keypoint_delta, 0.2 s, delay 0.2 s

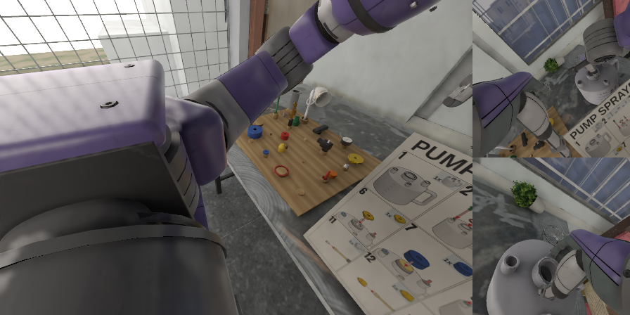R 546 267 106, 0 100 0, 99 -1 14, 49, tips 15 14 124, 24 78 126, 6 78 126, -10 40 66. L 322 83 208, 0 100 0, -95 0 -31, 96, tips 15 12 123, 21 -106 124, 4 -106 125, -13 -107 122. Base. Head 72 44. Camera 422, 0 70 72, 100 0 0

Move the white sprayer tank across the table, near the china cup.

R500500500518500503481500498t503538489i499484497m500482495r500500497 L500500500 E499500
